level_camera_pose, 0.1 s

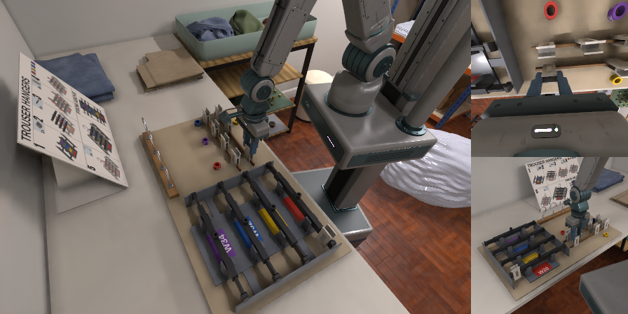R 67 579 559, 0 100 0, -47 0 88, 29. Base. Camera 647, 3 75 66, 100 -4 0
R517645390500600500453500588029 B500500500

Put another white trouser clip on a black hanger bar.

R517645390500600500453500588000
